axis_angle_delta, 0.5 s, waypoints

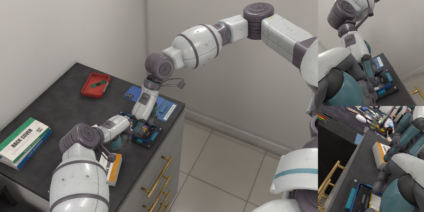R 635 -47 930, 0 2 -100, 12 99 2, 20, tips 24 30 133, 25 86 135, 9 54 93. L 644 66 978, -9 -28 -96, -3 96 -28, 0, tips 30 -55 100, 26 -60 154, 8 -54 93. Base. Camera 218 628 1911, 32 -60 -73, -88 -47 0

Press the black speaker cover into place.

right position: 5.2 -8.4 2.9; rotation: -0.04 0.03 -1.00 17.1; gripper: 2.6; thumb: 0.0 -0.4 0.0; index: -0.1 0.4 0.0; middle: 0.0 0.0 0.0
left position: -0.6 -3.1 -0.4; thumb: 0.0 0.0 0.0; index: 0.0 0.2 -0.1; middle: 0.1 0.0 0.0
base: 0.0 0.0 -0.1
